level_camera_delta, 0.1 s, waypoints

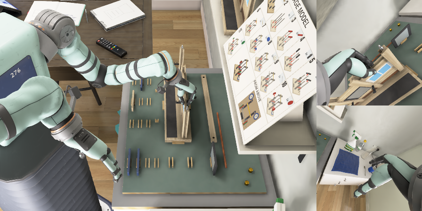R -130 653 388, 0 100 0, 85 0 -53, 81, tips 13 -10 103, 18 89 104, 3 90 105. L 105 943 830, -1 100 -3, -100 -1 0, 3, tips 13 -31 105, 19 -45 106, 4 -46 105. Base. Camera 1106, 0 76 65, 100 0 0

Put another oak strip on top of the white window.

R500500499500500500500 L500500500500500500497t500493498i499505498m500503499 B500500500
